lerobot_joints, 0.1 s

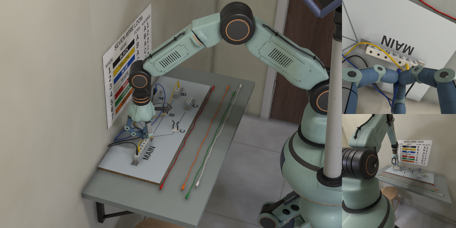R joints -17 41 82 -3 51 -64, 539 171 96, -1 0 -100, 13 99 0, 2, tips 0 -10 133, 7 4 131, -8 5 133. Torso joints 274. Base. Camera -9 1444 1254, 26 -75 -61, -94 -34 2
{"j1.pos": -17.1, "j2.pos": 40.6, "j3.pos": 81.9, "j4.pos": -2.9, "j5.pos": 50.7, "j6.pos": -63.8, "grip.pos": 2, "thumb_x.pos": 0.0, "thumb_y.pos": -9.9, "thumb_z.pos": 132.7, "index_x.pos": 6.7, "index_y.pos": 4.0, "index_z.pos": 131.4, "middle_x.pos": -7.9, "middle_y.pos": 5.4, "middle_z.pos": 132.7, "t1.pos": 274.3, "forward.pos": 0.0, "left.pos": 0.0, "turn_left.pos": 0.0}

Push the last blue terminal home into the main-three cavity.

{"j1.pos": -17.1, "j2.pos": 41.6, "j3.pos": 81.4, "j4.pos": -2.9, "j5.pos": 50.1, "j6.pos": -63.6, "grip.pos": 0, "thumb_x.pos": 0.0, "thumb_y.pos": -1.2, "thumb_z.pos": 126.6, "index_x.pos": -2.2, "index_y.pos": -1.1, "index_z.pos": 124.2, "middle_x.pos": 3.1, "middle_y.pos": -1.7, "middle_z.pos": 123.5, "t1.pos": 274.3, "forward.pos": 0.0, "left.pos": 0.0, "turn_left.pos": 0.0}
